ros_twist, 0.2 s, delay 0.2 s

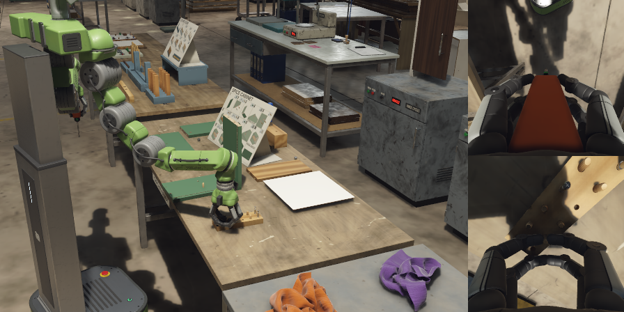R 304 -641 21, 0 0 -100, 44 -90 0, 2, tips 19 -10 130, 18 9 130, -18 7 130, -18 -4 130. L 261 551 147, 0 0 -100, -92 40 0, 35, tips 20 25 145, 18 -26 146, -18 -25 146, -18 26 146. Base. Camera -706 -1968 988, 57 72 -39, 78 -62 0

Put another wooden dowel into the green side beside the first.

right_twist: {linear: {x: 0.000, y: 0.003, z: 0.099}, angular: {x: 0.00, y: 0.00, z: 0.00}}
right_gripper: {position: 0.000}
right_thumb: {thumb_x: 0.000, thumb_y: 0.000, thumb_z: 0.000}
right_index: {index_x: 0.000, index_y: 0.000, index_z: 0.000}
right_middle: {middle_x: 0.000, middle_y: 0.000, middle_z: 0.000}
right_ring: {ring_x: 0.000, ring_y: 0.000, ring_z: 0.000}
left_twist: {linear: {x: 0.000, y: 0.000, z: 0.000}, angular: {x: 0.00, y: 0.00, z: 0.00}}
left_gripper: {position: 0.020}
left_thumb: {thumb_x: 0.000, thumb_y: 0.000, thumb_z: 0.000}
left_index: {index_x: 0.000, index_y: 0.000, index_z: 0.000}
left_middle: {middle_x: 0.000, middle_y: 0.000, middle_z: 0.000}
left_ring: {ring_x: 0.000, ring_y: 0.000, ring_z: 0.000}
cmd_vel: {linear: {x: 0.000, y: 0.000}, angular: {z: 0.00}}
